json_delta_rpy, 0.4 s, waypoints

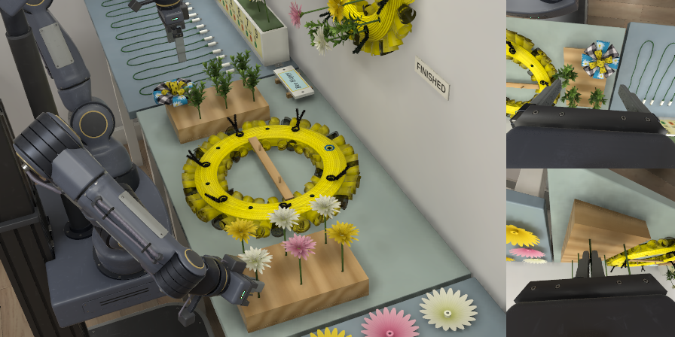R 276 -454 88, 64 30 -71, -43 90 0, 5. L 325 301 235, 0 0 -100, 0 100 0, 110. Base. Camera 59 -1426 1136, 19 77 -61, 94 -31 -10

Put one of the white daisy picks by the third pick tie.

{"right": {"position": {"x": -0.1, "y": 0.2, "z": 11.3}, "rotation": {"roll": 0.0, "pitch": -0.1, "yaw": 0.0}, "grip": 0.00}, "left": {"position": {"x": 0.1, "y": -0.1, "z": 0.0}, "rotation": {"roll": 0.0, "pitch": 0.1, "yaw": 0.0}}, "base": {"forward": -0.3, "left": -0.1, "turn_left": 0.0}}
